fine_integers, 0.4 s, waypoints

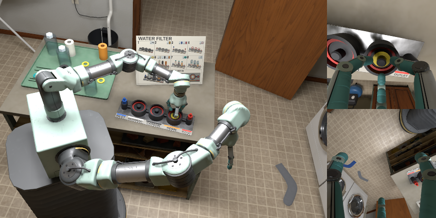R 599 -285 321, 0 0 -100, 0 100 0, 142, tips 0 -82 147, 71 41 147, -71 41 147. L 619 119 76, 0 0 -100, 100 7 0, 40, tips 0 28 146, 24 -14 147, -24 -14 146. Base. Camera 60 -722 1321, 31 55 -78, 92 -39 9
59908,-28500,32059,29,31395,21,14210,0,-8183,14667,7070,4081,14674,-7072,4081,14673,61926,11908,7616,21411,22970,-20,4008,0,2828,14650,2437,-1417,14697,-2407,-1362,14642,0,0,0

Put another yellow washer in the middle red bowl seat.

59922,-28506,32048,30,31398,25,14210,0,-8180,14669,7067,4079,14675,-7068,4079,14675,61291,12952,8429,21403,22970,-42,5011,0,3428,14650,2987,-1717,14697,-2957,-1712,14642,-14,1,3
